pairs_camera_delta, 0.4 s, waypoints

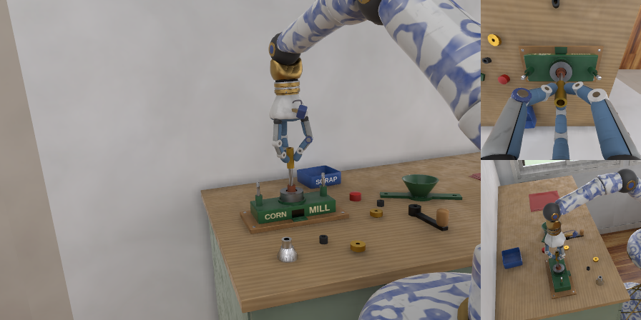R 121 -11 896, 7 97 23, -95 0 31, 12, tips 0 -15 146, 12 7 147, -12 7 147. Base. Camera 369, -8 -97 -23

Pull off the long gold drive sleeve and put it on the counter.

position x=+7 y=-51 z=-21 rotation rx=+0.2 ry=+1.0 rz=+0.2 grip=-12 thumb thumb_x=+0 thumb_y=+11 thumb_z=-5 index index_x=-14 index_y=-9 index_z=-8 middle middle_x=+12 middle_y=-8 middle_z=-7 | base forward=+0 left=+0 turn_left=+0.0
